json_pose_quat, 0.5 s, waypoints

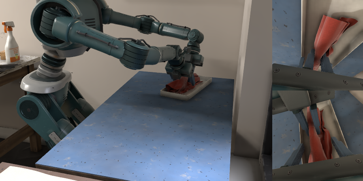R 515 113 39, 26 59 -76, 92 -39 1, 79. L 528 158 37, -15 -39 -91, 93 -37 0, 18. Base. Camera 502 -1341 475, -13 94 -32, 99 15 1
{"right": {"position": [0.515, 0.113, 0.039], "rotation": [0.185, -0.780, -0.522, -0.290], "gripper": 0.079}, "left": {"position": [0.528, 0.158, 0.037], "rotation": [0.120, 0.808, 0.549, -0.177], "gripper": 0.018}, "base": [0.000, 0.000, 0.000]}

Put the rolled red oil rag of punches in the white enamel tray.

{"right": {"position": [0.512, 0.110, 0.043], "rotation": [0.202, -0.791, -0.516, -0.260], "gripper": 0.088}, "left": {"rotation": [0.121, 0.808, 0.549, -0.176], "gripper": 0.009}}
